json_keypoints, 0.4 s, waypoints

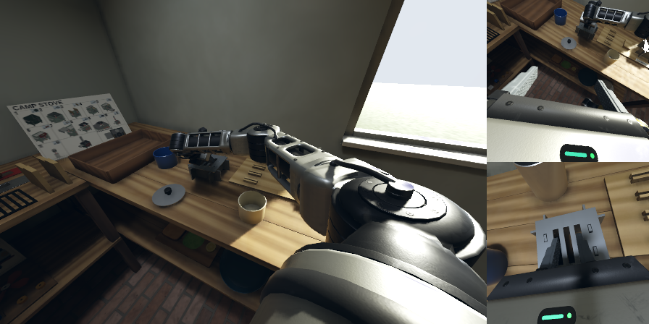R 608 -456 832, 23 -67 -70, -94 -33 0, 32. L 342 99 1108, 49 -62 -61, -81 -59 -5, 110. Base. Head -51 33. Camera 96 -70 1216, 53 -66 -54, -78 -62 0
{"right": {"points": [579.9, -375.9, 916.0, 632.3, -448.0, 831.7, 583.5, -465.0, 831.7]}, "left": {"points": [283.1, 173.1, 1181.8, 289.7, 60.2, 1105.5, 394.3, 137.1, 1111.4]}, "base": [0.0, 0.0, 0.000], "head": [-0.896, 0.569]}

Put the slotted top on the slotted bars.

{"right": {"points": [579.5, -375.2, 916.0, 638.8, -445.0, 831.7, 575.9, -466.9, 831.8]}, "left": {"points": [282.9, 173.3, 1181.9, 289.5, 60.4, 1105.5, 394.1, 137.3, 1111.5]}, "base": [-0.2, 0.1, 0.000]}
